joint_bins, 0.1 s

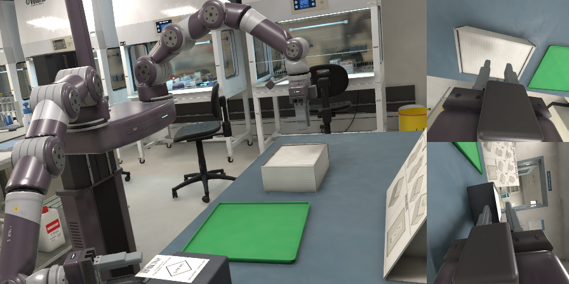R joints 70 98 17 29 -98 -97 -54, 415 -527 76, 86 51 1, -1 0 100, 34. L joints -4 53 7 67 0 53 5, 579 155 177, 0 1 -100, 3 -100 -1, 34. Torso joints 817. Base. Camera 881 -1087 461, -43 87 -23, 90 41 -14

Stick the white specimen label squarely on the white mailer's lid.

128 128 128 128 128 128 128 92 128 128 128 128 128 128 128 91 128 128 128 128
